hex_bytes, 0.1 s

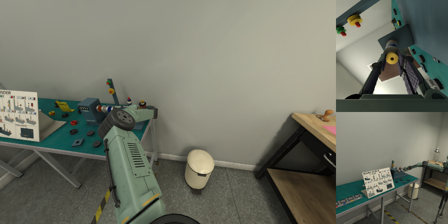R -345 439 634, -99 0 15, -6 89 -44, 28. Base. Camera 554, 0 58 81, 100 0 0

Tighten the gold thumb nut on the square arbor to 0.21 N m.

80080F8007FA800A84C84800800800
